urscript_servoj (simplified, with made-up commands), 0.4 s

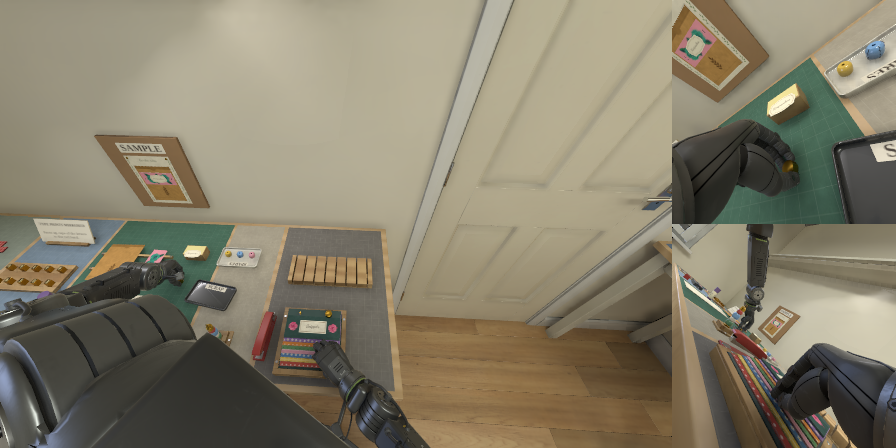R joints 11 9 -75 78 -23 7 36, 270 205 39, 17 63 -76, 20 73 65, 0, tips 7 36 101, 17 35 103, 3 43 107, -11 40 102, -23 40 92. L joints -34 57 9 56 66 -15 19, 219 713 14, 0 0 -100, -65 -76 0, 11, tips 13 -27 105, 20 -50 105, 5 -51 106, -8 -34 52, -17 -33 48. Torso joints 867. Base. Head 33 46. Camera 118 46 739, 58 38 -72, 54 -84 0
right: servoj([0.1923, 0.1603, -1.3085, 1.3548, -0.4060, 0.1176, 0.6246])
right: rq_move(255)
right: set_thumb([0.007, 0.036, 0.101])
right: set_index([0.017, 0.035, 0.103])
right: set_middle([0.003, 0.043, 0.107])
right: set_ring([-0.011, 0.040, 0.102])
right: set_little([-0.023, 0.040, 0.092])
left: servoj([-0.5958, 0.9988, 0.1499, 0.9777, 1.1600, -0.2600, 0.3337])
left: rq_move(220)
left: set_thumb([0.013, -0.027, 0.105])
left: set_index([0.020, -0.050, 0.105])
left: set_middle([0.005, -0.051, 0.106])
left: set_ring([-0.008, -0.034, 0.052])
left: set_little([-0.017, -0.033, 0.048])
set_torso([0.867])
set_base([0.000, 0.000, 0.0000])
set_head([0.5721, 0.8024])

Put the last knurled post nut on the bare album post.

right: servoj([0.1928, 0.1593, -1.3082, 1.3503, -0.4049, 0.1186, 0.6257])
right: set_thumb([0.008, 0.034, 0.102])
right: set_index([0.017, 0.036, 0.103])
right: set_middle([0.004, 0.039, 0.105])
right: set_little([-0.023, 0.039, 0.092])
left: servoj([-0.8354, 0.9293, 0.4505, 1.3376, 0.8059, -0.4395, 0.6179])
left: rq_move(255)
left: set_thumb([0.013, -0.040, 0.101])
left: set_index([0.019, -0.046, 0.104])
left: set_middle([0.004, -0.043, 0.103])
left: set_ring([-0.008, -0.033, 0.049])
left: set_little([-0.017, -0.033, 0.045])
set_base([0.000, 0.000, 0.0001])
